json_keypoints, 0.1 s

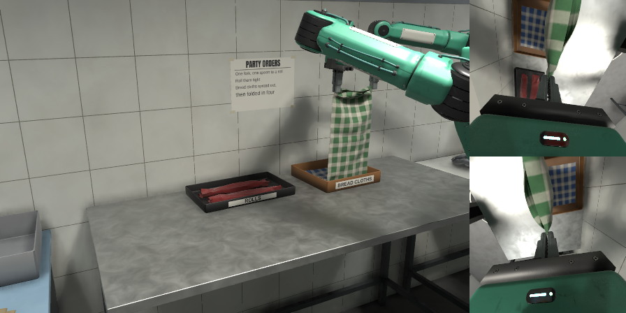R 634 -71 401, 6 -1 -100, 100 -5 7, 2. L 646 108 400, 7 0 -100, -100 6 -7, 3. Base. Camera -490 1156 567, 85 -45 -27, -48 -88 -3
{"right": {"points": [625.9, -70.1, 520.8, 622.5, -70.7, 400.3, 644.8, -71.9, 401.7]}, "left": {"points": [636.7, 108.8, 520.0, 634.2, 108.9, 399.5, 657.2, 107.5, 401.2]}, "base": [0.0, 0.0, 0.000]}

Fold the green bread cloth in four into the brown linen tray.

{"right": {"points": [625.9, -70.1, 520.8, 621.6, -70.6, 400.3, 645.6, -71.9, 401.9]}, "left": {"points": [636.7, 108.8, 520.1, 633.5, 109.0, 399.5, 657.7, 107.5, 401.3]}, "base": [0.0, -0.2, 0.000]}
